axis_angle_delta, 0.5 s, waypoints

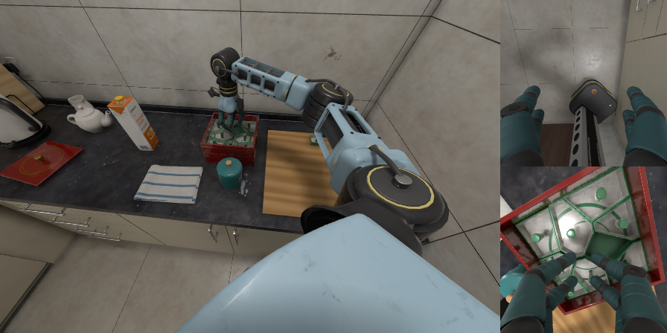R 561 -337 886, 0 -1 -100, 32 -95 1, 18, tips 19 -17 131, 19 17 131, -19 17 131, -19 -17 131. L 289 407 939, 0 0 -100, 67 -74 0, 112, tips 19 66 131, 19 -66 131, -19 -66 131, -19 66 131. Base. Head -40 52. Camera 111 -47 1299, 47 -40 -78, -64 -77 0

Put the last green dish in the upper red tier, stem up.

right position: -8.7 -11.1 0.1; rotation: 0.00 0.01 -1.00 54.9; gripper: 1.9; thumb: 0.0 0.0 0.0; index: 0.0 0.0 0.0; middle: 0.0 0.0 0.0; ring: 0.0 0.0 0.0
left position: 0.0 -0.1 0.1; rotation: 0.87 -0.49 -0.03 0.1
base: 0.0 0.0 0.0
